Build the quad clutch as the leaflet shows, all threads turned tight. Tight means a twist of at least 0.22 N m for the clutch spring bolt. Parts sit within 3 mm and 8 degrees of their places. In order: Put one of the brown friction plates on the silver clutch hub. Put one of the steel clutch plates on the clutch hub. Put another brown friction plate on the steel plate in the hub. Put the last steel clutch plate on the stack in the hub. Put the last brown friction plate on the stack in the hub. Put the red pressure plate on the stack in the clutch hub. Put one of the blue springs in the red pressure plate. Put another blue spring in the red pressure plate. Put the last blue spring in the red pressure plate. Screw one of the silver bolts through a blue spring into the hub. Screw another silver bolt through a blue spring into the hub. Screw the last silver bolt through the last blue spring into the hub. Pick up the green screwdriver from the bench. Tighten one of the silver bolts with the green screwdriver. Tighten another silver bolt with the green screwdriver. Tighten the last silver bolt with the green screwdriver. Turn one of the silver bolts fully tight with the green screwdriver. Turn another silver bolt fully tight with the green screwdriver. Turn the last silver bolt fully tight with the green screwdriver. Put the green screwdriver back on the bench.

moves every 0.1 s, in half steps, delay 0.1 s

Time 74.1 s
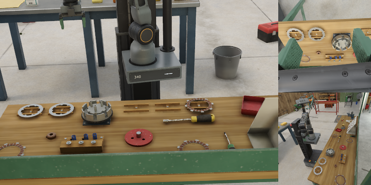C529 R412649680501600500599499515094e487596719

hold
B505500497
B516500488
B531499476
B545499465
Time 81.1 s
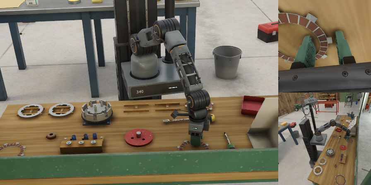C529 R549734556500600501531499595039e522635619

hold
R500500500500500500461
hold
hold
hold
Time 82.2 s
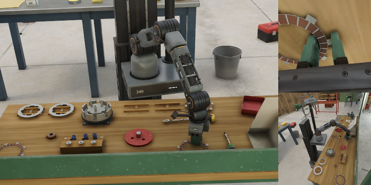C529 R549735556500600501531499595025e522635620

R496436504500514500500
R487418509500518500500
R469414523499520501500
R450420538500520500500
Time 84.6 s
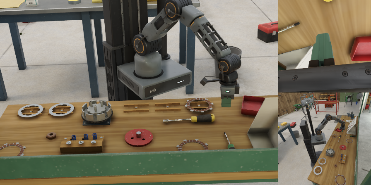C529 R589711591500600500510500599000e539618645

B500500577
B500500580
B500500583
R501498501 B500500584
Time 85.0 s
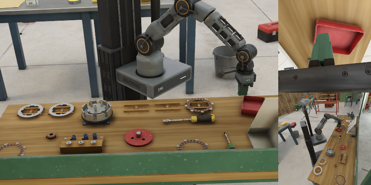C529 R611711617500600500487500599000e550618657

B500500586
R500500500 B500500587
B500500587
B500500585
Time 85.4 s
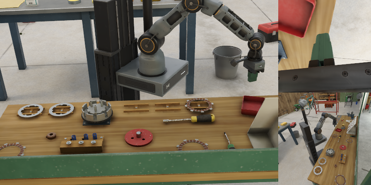C529 R627711645500600499465500594000e557618669

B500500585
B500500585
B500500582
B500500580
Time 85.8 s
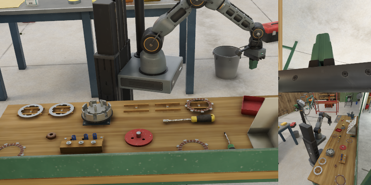C529 R636711684500600499440500580000e563618690

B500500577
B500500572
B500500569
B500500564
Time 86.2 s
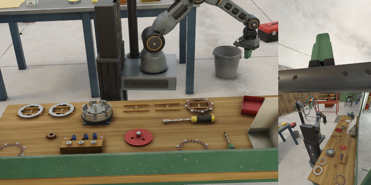C529 R635711715500600499424500565000e563618705

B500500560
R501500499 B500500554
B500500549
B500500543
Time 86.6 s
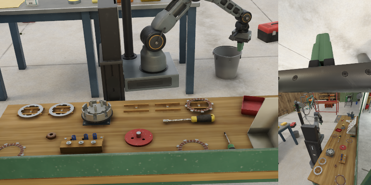C529 R631711738500600499414500552000e561618716

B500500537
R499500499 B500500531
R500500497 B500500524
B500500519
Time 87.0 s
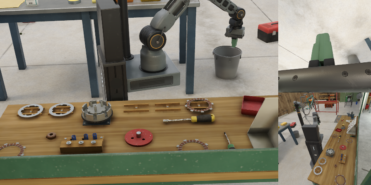C529 R626711751500600499410500543000e559618723

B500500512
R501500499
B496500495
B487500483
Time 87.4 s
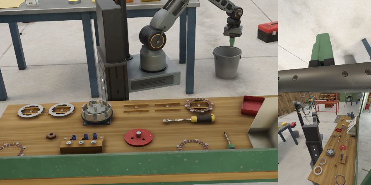C529 R625711754500600499409500541000e558618724

B476501469
R497496497 B466501457
B457502448
B450503440
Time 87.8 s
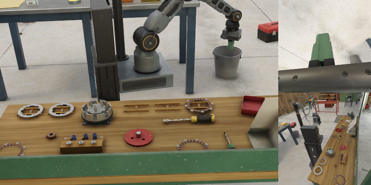C529 R619711738500600499413500550000e551618717

R499500499 B445503433
B440504428
R499498499 B437504425
B434505421
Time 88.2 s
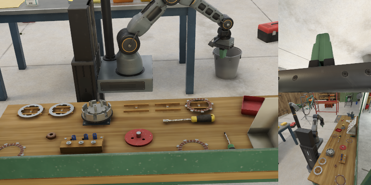C529 R597711704500600499428500569000e524618697

B436505424
B439504427
B442504432
B448503439
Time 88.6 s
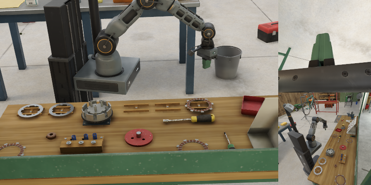C529 R573711679500600500442500582000e504618688

B455503447
R501502501 B464502457
R501502501 B473502468
B483501481
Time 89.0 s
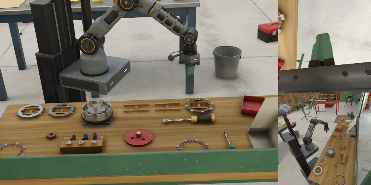C529 R550711663500600500457500590000e480618683

R503500503
hold
hold
R500500500
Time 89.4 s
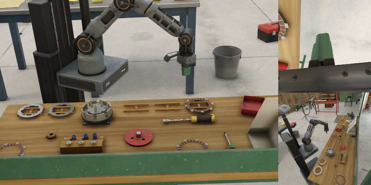C529 R548711663500600500457500590000e478618683

hold
hold
R490494495500502500500 B500500500
R475488490500504500500
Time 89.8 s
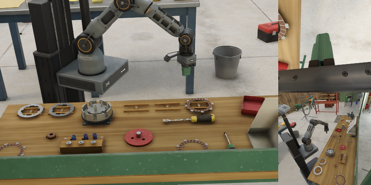C529 R548711663500600499458500591000e477617683

R454490483501506499500
R436498475500508500500
R418500467501510501500
R404500464501512501500
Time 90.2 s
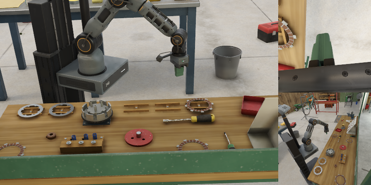C529 R535710658500600500463500593000e469611682

R398500460500512500500
R397500459500512500500
R397500459499512501500
R397500459499510501500
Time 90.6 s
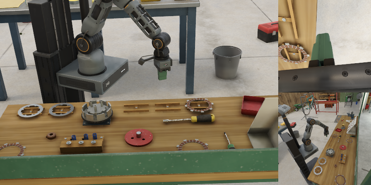C529 R512710649500600500472500596000e456604681

R398500460499510501500
R397500459500512500500
R397500459501512501500
R397500459500512503500
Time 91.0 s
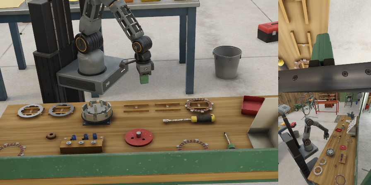C529 R490710641501600500480500598000e445600681

R396500458500512503500
R398500458499512501500
R398500458499512501500
R397500459499510501500
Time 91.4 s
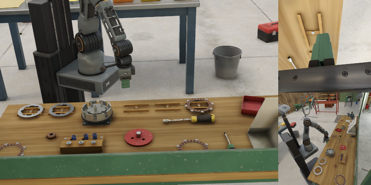C529 R468710632500600500489500599000e437598681

R397500459500510503500
R401500461500512503500
R415500464499510501500
R430500472499508501500
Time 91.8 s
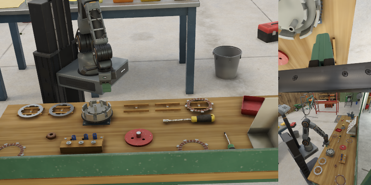C529 R450710625500600500496500600000e432598680

R454508480
R475514488501502501500
R490510493
hold
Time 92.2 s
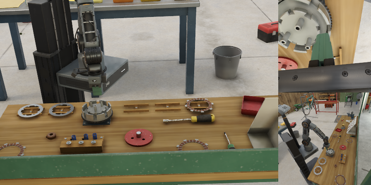C529 R441712621500600501499499600000e430599677

hold
R500500500
R499500499
R492496494
R481492485500502500539
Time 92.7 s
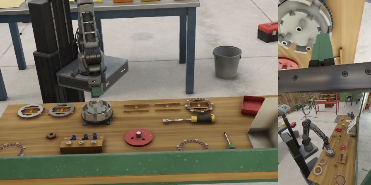C529 R441711621500600501499499600000e430599677

R464492473500504500500
R449496463500504500500
R433500451499506501500
R420500443499506501500
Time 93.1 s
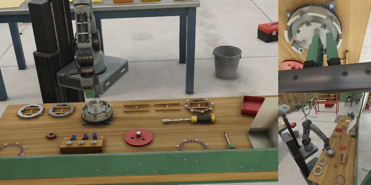C529 R430710613500600500502500600019e427600672

R416500439500506500500
R412500437500508500500
R413500436499508501500
R415500437499506501500
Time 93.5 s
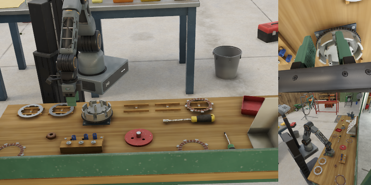C529 R412710599500600500508500600039e420604663

R415500437499506501500
R413500438499506501500
R413498438500506500500
R415498437500508500500
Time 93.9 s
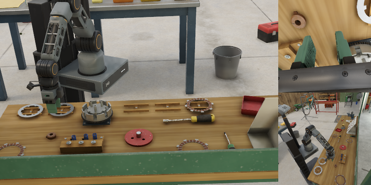C529 R393710586501600500512500599039e412612653

R413500436500508503500
R413500436500506503500
R415502437499506501500
R416506439499508501500
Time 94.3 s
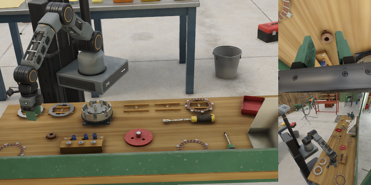C529 R375711572500600500517500599039e403623643

R422524442499510501500
R431546449500510500500
R452564463500510500500
R474568478499510501500
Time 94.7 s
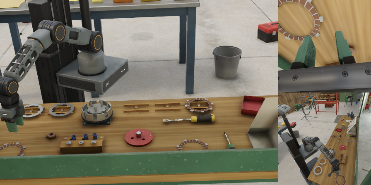C529 R360719562500600501524499597039e395641634

R491558490
R497540497499504501500
R500518500
R501506499
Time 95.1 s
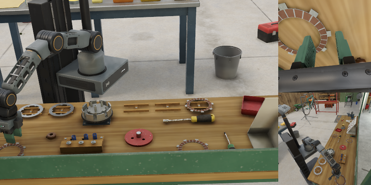C529 R359728561499600500528500596039e393647632

hold
hold
R503512500501500499500
R504524499
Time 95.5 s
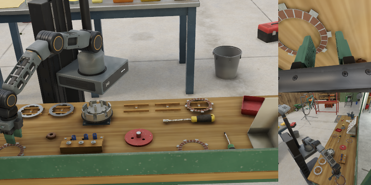C529 R359729560500600500528500596039e393648632

R504526499
R501518499
R500516500
R500516500
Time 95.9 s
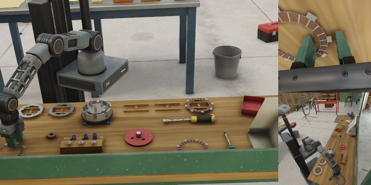C529 R360734560500600501528499596039e393651631

hold
R500502500
R500502500500500500461
hold
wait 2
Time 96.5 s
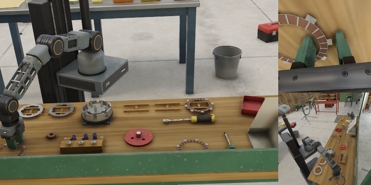C529 R360735560500600501528499596033e393652631

hold
hold
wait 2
R500486497500496500500
R501468499500492500500
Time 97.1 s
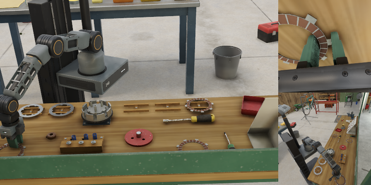C529 R360735560500600501527499596025e393651631

R503442503500490500500
R507428510500486500500
R516420523499484499500
R528418537500484500500
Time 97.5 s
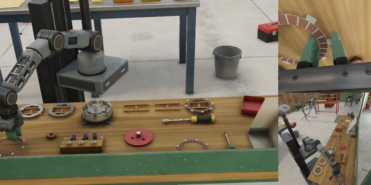C529 R360724561500600501520499598025e394645633

R540430555499486501500
R551452567500488500500
R556472576501492499500
R559488579501494499500
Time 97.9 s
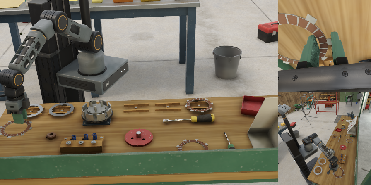C529 R368710572500600499510501600025e400625643

R562496582
R560500580500498500500
R560502580
R560500580501498499500
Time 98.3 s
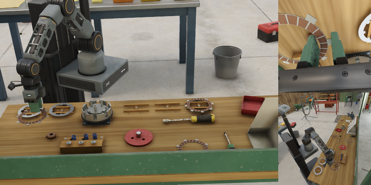C529 R383708591500600499506501600025e409609658

R560500583
R559500579500498500500
R554500570
R544500560501498499500
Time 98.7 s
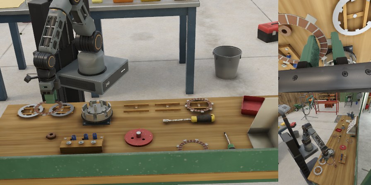C529 R394708606500600499505501600025e415603668

R531500542
R520500528
R511500515
R504500504
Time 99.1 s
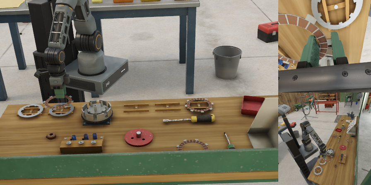C529 R401708617500600500504500600025e419599676

hold
hold
B500500501
B500500511
B500500529
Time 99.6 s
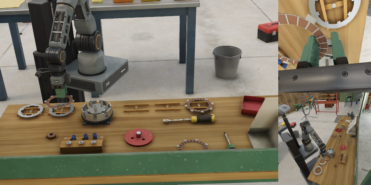C529 R402708617501600500504500600025e419599676

B500500548
R501500499 B500500557
B500500555
R501500501499498501500 B500500545
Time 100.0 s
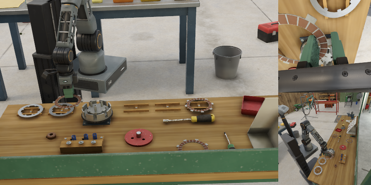C529 R414708616501600500490500600025e423599677

B500500528
R500500500500500500500 B502500510
R499498499 B512500499
R499500499 B528500497
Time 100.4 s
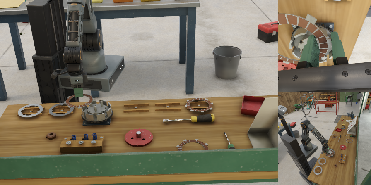C529 R421708616500600500482500598025e427599677

B543500498
B552500499
B554500500
B550500500
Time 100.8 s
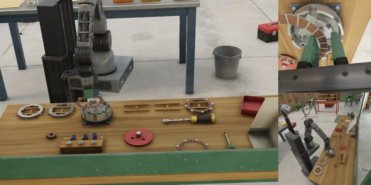C529 R439708612500600500483500599025e446599672

B542500500
B529500500
B513500499
R496498501 B502500489
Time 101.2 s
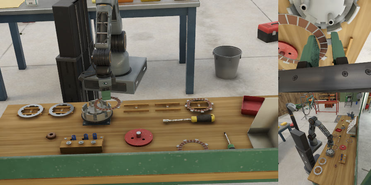C529 R455708608500600500483500599025e459599669

B499500472
B499500454
R500500500 B500500443
R497500500500502500500 B500500440
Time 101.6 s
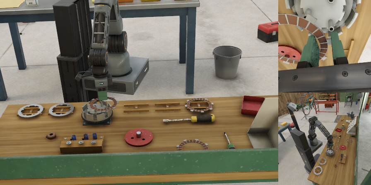C529 R448708608500600500490500600025e457599669

B500500445
B500500459
B500500478
R503500500
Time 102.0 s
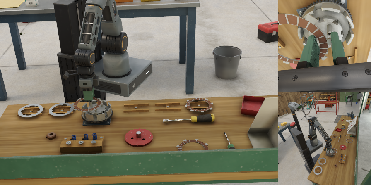C529 R432708609500600500508500600025e452599667

R503500500500498500500
hold
hold
hold
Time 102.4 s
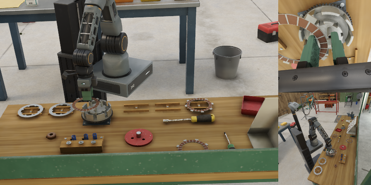C529 R433708609500600500507500600025e452599667

R501500501
R507500510500498500500
R515502522500496500500
R523504536500494500500
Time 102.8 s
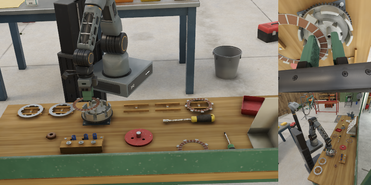C529 R434708610500600500506500600025e453599669

R528506545500492500500
R527506544501492501500
R523508536501494501500
R516514523
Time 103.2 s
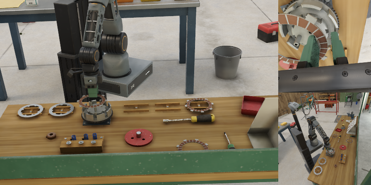C529 R439710619499600500501500600025e455597675

R508516512
R503512503
hold
hold
